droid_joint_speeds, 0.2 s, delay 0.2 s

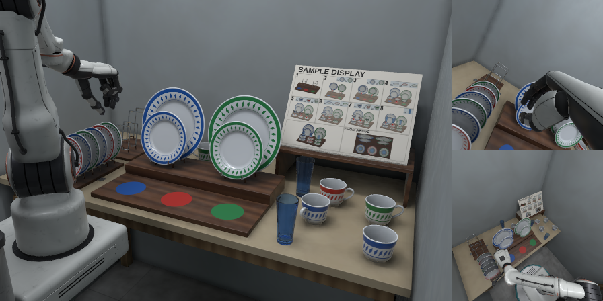R joints -42 -18 133 -79 47 78, 505 221 1047, 32 -2 -95, 94 -6 32, 18, tips 21 47 177, 34 86 178, 9 86 178, -14 57 94, -30 55 85. Torso joints 454. Base. Camera -470 -672 1367, 85 40 -35, 43 -90 1

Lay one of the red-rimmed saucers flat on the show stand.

[-0.43, 0.30, 0.05, -0.47, 0.22, 0.66, 0.87, 0.000, 0.000, 0.000, 0.000, 0.000, 0.000, 0.000, 0.000, 0.000, 0.000, 0.000, 0.000, 0.000, 0.000, 0.000, 0.000, 0.000, 0.000, 0.00]
